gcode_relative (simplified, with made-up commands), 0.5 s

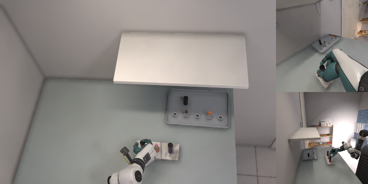R 506 -354 121, 77 -1 -64, -2 -100 0, 8, tips 15 30 123, 15 63 124, 6 43 73, -10 40 65, -21 39 59. Base. Camera -42 -217 1438, 51 -15 -85, -43 -90 -10

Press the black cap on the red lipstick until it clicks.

G91 G1 X-0.2 Y3.6 Z-15.3 A-0.1 B0.0 C0.9 S9.2
M100 (thumb) -0.7 -2.7 1.7
M100 (index) -0.3 2.9 1.6
M100 (middle) 0.2 -0.1 0.3
M100 (ring) 0.0 0.1 0.3
M100 (little) 0.1 0.4 0.4
